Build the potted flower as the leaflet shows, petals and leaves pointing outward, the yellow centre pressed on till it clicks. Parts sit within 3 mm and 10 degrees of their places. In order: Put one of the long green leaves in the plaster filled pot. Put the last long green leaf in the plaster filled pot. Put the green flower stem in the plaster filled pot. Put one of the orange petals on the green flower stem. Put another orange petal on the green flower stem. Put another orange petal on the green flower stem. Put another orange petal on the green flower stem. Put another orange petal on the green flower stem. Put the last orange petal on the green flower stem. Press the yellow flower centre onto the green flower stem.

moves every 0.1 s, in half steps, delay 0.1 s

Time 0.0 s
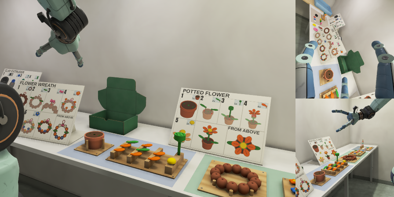C512 R422501462461528588585475546142t500418647i571541647m429541647e428434338

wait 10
B501503498
B503509494
B505517489
B507524485
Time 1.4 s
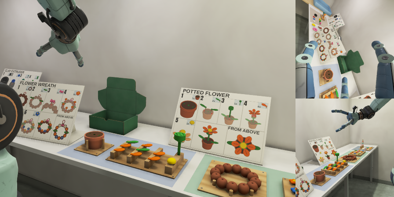C512 R422501464463528588586475544142t500418647i571541647m429541647e424434341

B508528482
B509528482
B508526484
B506521487
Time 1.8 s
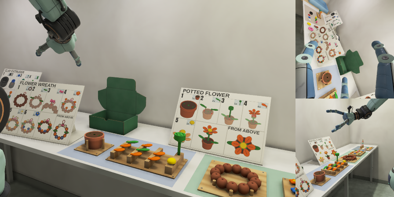C512 R418501473467528590588475540142t500418647i571541647m429541647e414434349

B504513491
hold
hold
hold
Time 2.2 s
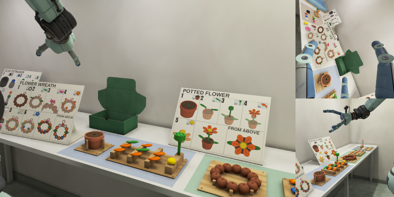C512 R417501475469528591589475538142t500418647i571541647m429541647e411434351

hold
hold
hold
hold
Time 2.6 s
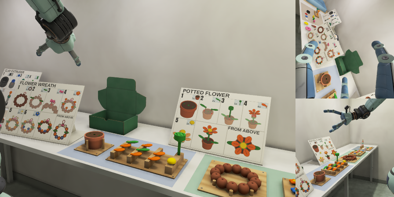C512 R417501475469528591589475538142t500418647i571541647m429541647e411434351

hold
hold
R498504507497498499500t500507500i494497500m506497500
R499508515497494497500t500512500i490494500m510494500
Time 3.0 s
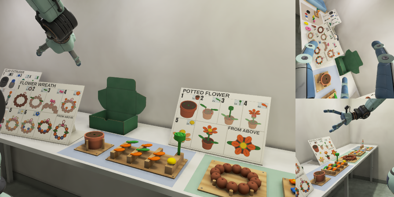C512 R417501475468529590589475539142t500420647i570540647m430540647e412434352

R500516530492486495500t500511500i490494500m510494500
R501526542487482494500t500509499i491495499m509495499
R504546552481478490500t500506500i491495500m509495500
R511562558478472487500t500505500i490495500m510495500
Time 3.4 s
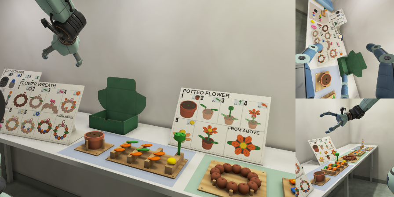C512 R417508484459539582581474553116t500433647i557533647m443533647e417435365

R522578558473472485500t500505500i490494500m510494500
R531590555470472481500t500507500i490494500m510494500
R541596547469476480500t500508500i490494500m510494500
R550604537468480478500t500508500i490494499m510494499
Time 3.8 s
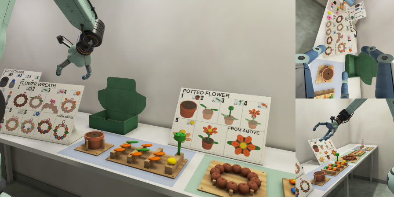C512 R424528495450562561565479573093t500441647i545526647m455526647e427443389

R556604530470484477500t500508500i490494495m510494495
R562602524470486477500t500508500i490494491m510494491
R566600518472488476500t500509500i488493487m512493487
R570596515473490474500t500511496i490494490m510494490
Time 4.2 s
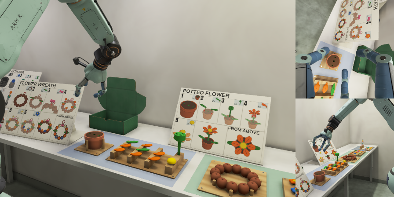C512 R438551500457581539553488584065t500451647i531518638m469518638e435456408

R574594511473492474500t500512492i490494494m510495494
R577594507475494473500t500512489i497498498m503498498
R581592504476496470500t500512490i495497500m505497500
R582588503478498470500t500510493m503498500
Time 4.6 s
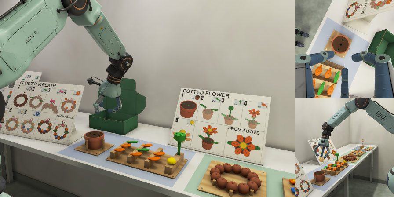C512 R456573501472594519546496589042t500467636i523513633m477513633e442471420

R584582501478498470500t500508497
R580576498481498471500t500506499
R570562497486498473500t500496502i496498498m504498498
R554546497488500479500t500502499i488494493m512493493
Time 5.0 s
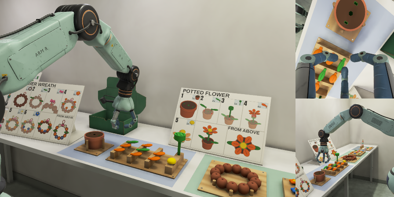C512 R474589500492600504545500590032t500474633i520511633m480512632e447485429

R535530497492500484500t500502499i501501500m499500500
R521518499496500489500
R509508501m493504504
hold
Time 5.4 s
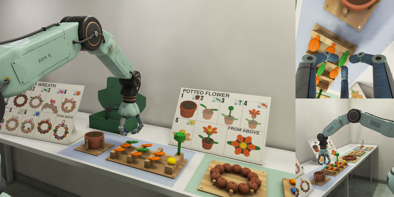C512 R480594500500600500545500589031t500476632i520512632m480511632e447491431

hold
R500498500
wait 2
R499512509
R500522517
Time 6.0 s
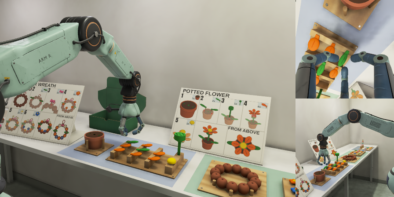C512 R480594500500600500545500589032t500476632i521512633m479512633e448492431

R500528517
R500528513
R500526506
R501524502
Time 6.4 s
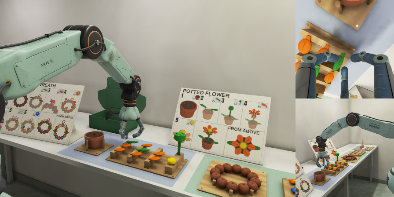C512 R480601503500600500545500589032t500476632i521512633m479512633e448498434

R500520500
R500516500t500506500i496497500m505498500
R500508500
R500504500i496497500m505497500
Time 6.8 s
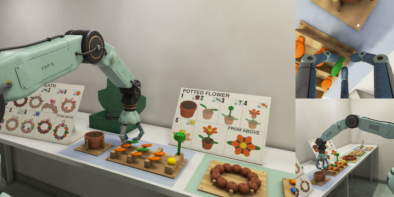C512 R480604503500600500545500589028t500479632i519511633m481511633e448500434

Rt500503500i496498500m505497500
Rt500498500i496498500m504497500
Ri496498500m505497500
Ri496497500m505497500
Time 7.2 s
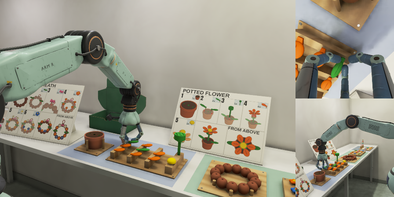C512 R480605503500600500545500589019t500481632i515508633m486508633e448500434

Ri496497500m505497499
Ri496498500m501499499
Ri495498500
Ri495498500
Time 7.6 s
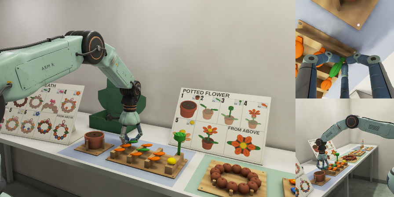C512 R480605503500600500545500589015t500479632i510506633m489507633e448500434

Ri496498500
Ri496497500
Rt500503499i499499498m503498498
Rt500505498i497498496m506497496
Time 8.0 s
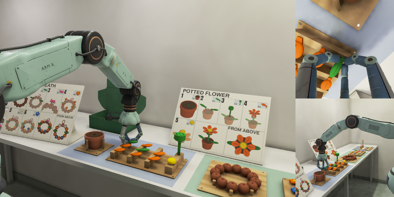C512 R480605504500600500545500589012t500479632i506504633m488506633e448500434

Rt500504499i499499497m504498497
Ri498498498m505497497
Rt500504498i498497498m506497496
R500496500m504497498
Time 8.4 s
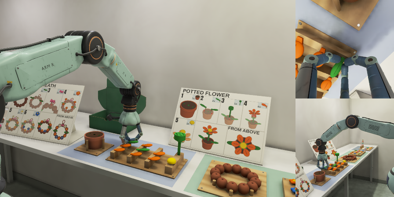C512 R480605503500600500545500589009t500481632i505504631m491506631e448500434

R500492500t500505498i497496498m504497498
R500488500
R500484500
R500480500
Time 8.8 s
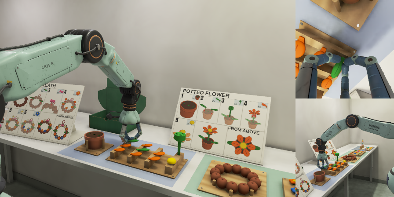C512 R480603503500600500545500589008t500481633i505504632m492506632e448498434

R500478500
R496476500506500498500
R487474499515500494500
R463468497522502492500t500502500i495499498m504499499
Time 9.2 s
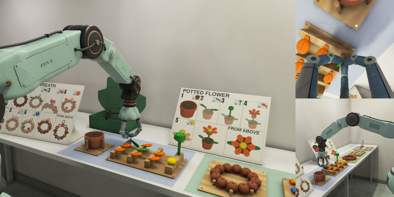C512 R479598504501600503545496589003t500485631i505501631m493503631e447491431

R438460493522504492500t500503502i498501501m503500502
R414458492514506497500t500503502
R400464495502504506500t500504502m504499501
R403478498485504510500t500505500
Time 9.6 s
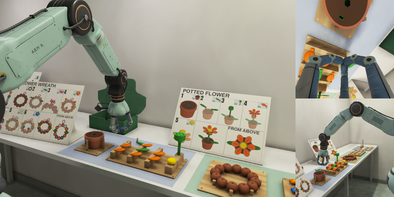C512 R464589503505598517547483586001t500488632i506502634m493503633e437475426

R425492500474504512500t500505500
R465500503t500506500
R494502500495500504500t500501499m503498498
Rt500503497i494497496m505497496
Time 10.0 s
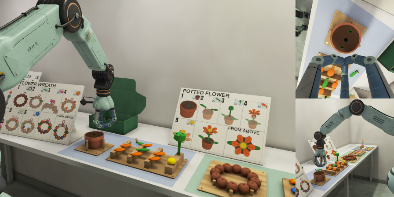C512 R451587503500600505550496587000t500492634i507503635m494504634e433478429

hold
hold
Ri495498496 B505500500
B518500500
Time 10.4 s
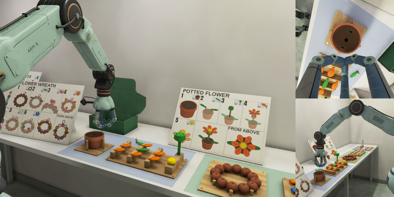C512 R451588503499600505550496587000t500492633i506503634m494503634e434478430

B531500499
Rm504497497 B536500499
B530500500
Ri496498497 B515500500
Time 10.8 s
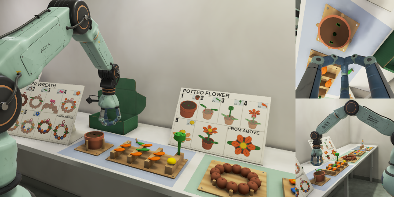C512 R457588515499600505550497587000t500492633i506503634m494503634e440478442

hold
Rm503497497
hold
hold
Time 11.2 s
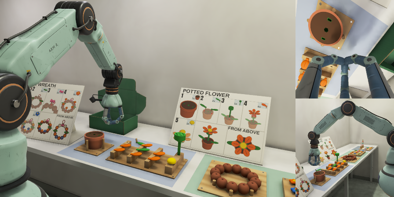C512 R458587516499600505550496587000t500492633i506503634m494503633e440478442

hold
hold
Ri497498497
hold
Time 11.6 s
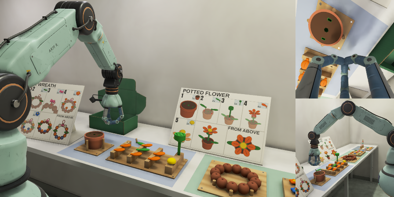C512 R458588516499600505550496587000t500492633i506503634m494503633e440478442

Rm503497497
R503502501t500502499
R517510504496494495500t500500499i499499498m500499498
R534520511491486488500t500495500i505503499m494502499
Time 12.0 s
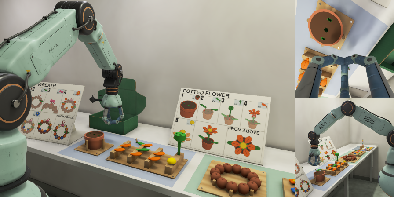C512 R458588516499600505549496587000t500492633i507503634m494503633e440479443

R556534518488480479500t500492500i509505499m490504499
R572544522483476472500i509505500m491505500
R582550525482474468500
R582550525482474468500i502502500m498502501
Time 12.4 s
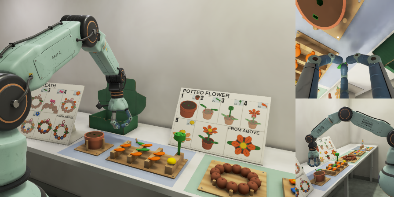C512 R472596520516599494534500594016t500484633i514507633m485507632e442495451

R565540520485480471500
R548530514490486478500i499500500m501500500
R526516507495492487500
R510506503
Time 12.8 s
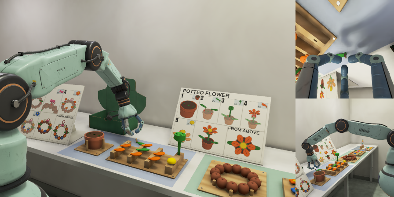C512 R486604523533593487522505597018t500483633i515508633m484508633e443510455

Rm501500500
Rt500501500i499500500m501500500
Rm501500500
R502506499
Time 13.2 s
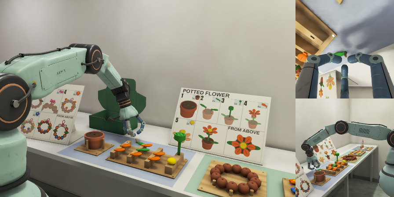C512 R486604523535593487522505598017t500484633i514508633m485508633e443510455

R503514497501500497500
R505520496
R507520497
R507520497
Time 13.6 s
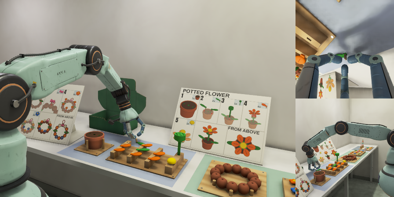C512 R487608522536593488522504598016t500484632i514508633m486508633e444512455

R506518498
R506514498
R504510499
hold
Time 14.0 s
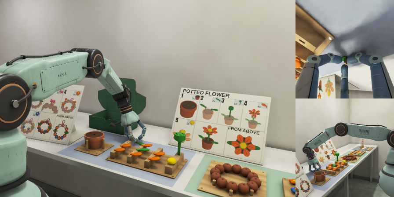C512 R488611522536593488522504598016t500484632i514508633m486508633e444514455

hold
Rt500504500i496498500m504498500
hold
Rt500505500i495498500m504498500
Rt500504500i495497500m504497500
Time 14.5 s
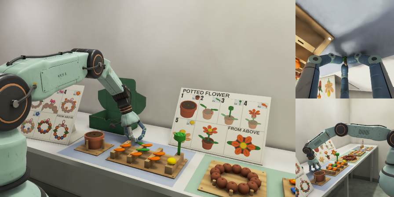C512 R488611522536593488522504598010t500488632i511506633m489507633e444514455

Rt500504500i496497500m504497500
Rt500505500i498499500m505497500
Rt500501498i497498497m503499497
Rt500503496i493496494m506497494
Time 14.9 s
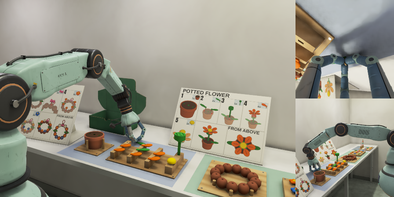C512 R488611522536593488522504598003t500491633i509505634m491504634e444514455

Rt500505495i490494491m509496492
Ri491495493m508496494
Rm508497494
hold
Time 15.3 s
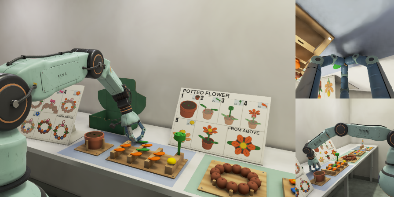C512 R488611522536593488522504598002t500491631i509504632m492504632e444514455

hold
R500498500
R500494500t500503498i492496494m507497495
R500488500i493497495m505498496
R500484500
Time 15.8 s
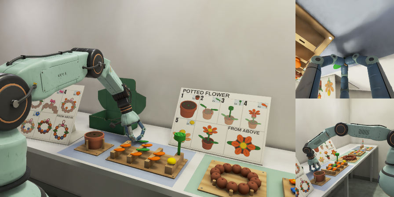C512 R488610522536593488522504598002t500491631i509504632m492504632e444513455

R500480500
R500476500t500502499
R500470500
R500468500
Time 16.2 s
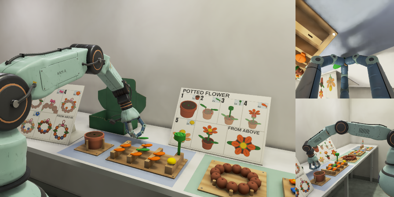C512 R488604522536593488522504598002t500491631i508505632m491504632e444509454

R500480500
hold
R500500500
hold
R500500500501500502500
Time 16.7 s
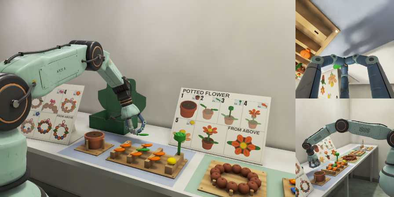C512 R488601522536593488522504598002t500491631i508505632m491504632e444507454

R498500501502502506500m506499496
R494498502502502510500
R487496505503504520500
R480494510507506529500
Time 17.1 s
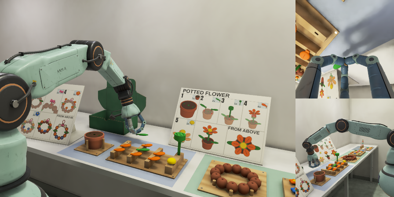C512 R487601523528596489523504597002t500491631i508505632m492504632e446507453

R474492512511506541500i492497495
R468490512514506550500t500503498i491496493m507498495
R466490513518506555500t500504498m508498495
R465490515521504556500i490496492m509497494
